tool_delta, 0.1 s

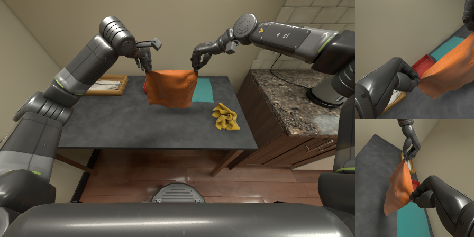R 85 300 512, -22 97 10, -88 -24 41, 0, tips 8 47 122, 21 46 124, 1 54 127, -13 47 122, -28 49 109. L -136 301 514, 2 98 17, -11 17 -98, 0, tips 16 -39 124, 22 -50 126, 4 -47 125, -13 -47 122, -28 -49 109. Base. Head 0 53. Camera 593, 0 80 60, 100 0 0

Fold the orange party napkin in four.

R499499500500500500501t512531483i498483491m505485492r500501500l501500501 L499500501500500500500t504465481i497520490m501509495r500500499l500500500 B500500500
